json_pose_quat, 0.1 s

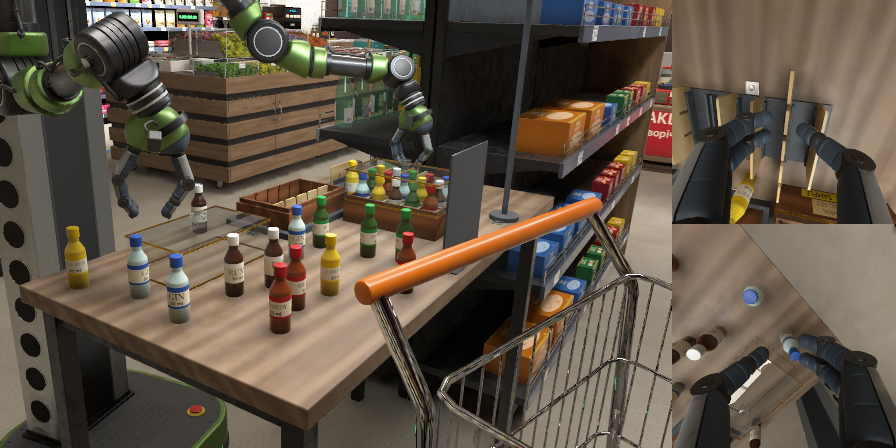R 422 -322 1004, -12 -10 -99, -76 -63 16, 32, tips 0 -25 146, 12 24 147, -12 24 147. L 598 521 924, -11 8 -99, 98 -18 -13, 26, tips 0 22 145, 12 -21 146, -12 -21 147. Base. Camera 1004 -1033 1283, -35 88 -32, 93 37 3
{"right": {"position": [0.422, -0.322, 1.004], "rotation": [0.072, 0.902, -0.424, -0.030], "gripper": 0.032, "thumb": [0.000, -0.025, 0.146], "index": [0.012, 0.024, 0.147], "middle": [-0.012, 0.024, 0.147]}, "left": {"position": [0.598, 0.521, 0.924], "rotation": [0.066, -0.769, -0.636, 0.019], "gripper": 0.026, "thumb": [0.000, 0.022, 0.145], "index": [0.012, -0.021, 0.146], "middle": [-0.012, -0.021, 0.147]}, "base": [0.000, 0.000, 0.000]}

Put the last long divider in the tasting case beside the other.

{"left": {"position": [0.599, 0.521, 0.914], "rotation": [0.068, -0.769, -0.636, 0.014], "gripper": 0.020, "thumb": [0.000, 0.018, 0.145], "index": [0.012, -0.017, 0.146], "middle": [-0.012, -0.016, 0.147]}}
